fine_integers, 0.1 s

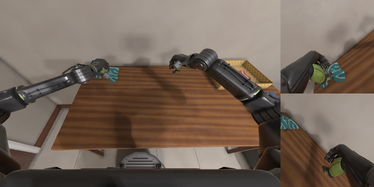R 589 -196 962, 25 7 -97, 93 26 26, 19, tips 15 30 124, 21 64 125, 4 64 125, -13 64 122, -27 66 109. L 610 215 934, 46 -7 -89, -88 13 -46, 20, tips 15 -29 124, 21 -64 125, 4 -64 125, -13 -64 122, -28 -67 109. Base. Head 0 52. Camera 98 2 1355, 62 0 -79, 0 -100 0
58864,-19590,96176,17887,23689,3139,1880,1478,3012,12393,2078,6368,12503,437,6417,12506,-1267,6420,12176,-2739,6612,10899,60953,21473,93388,-18166,21086,-5164,1980,1486,-2921,12427,2069,-6375,12519,384,-6427,12514,-1289,-6408,12160,-2767,-6658,10939,0,0,0,1,9060

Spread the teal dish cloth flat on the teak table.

58863,-19678,96156,17900,23697,3160,1880,1473,3020,12393,2080,6363,12504,431,6390,12523,-1271,6432,12179,-2758,6645,10873,60956,21414,93408,-18160,21078,-5143,2027,1482,-2917,12428,2091,-6430,12521,385,-6493,12562,-1285,-6337,12163,-2762,-6670,10939,80,3743,2,19,9049
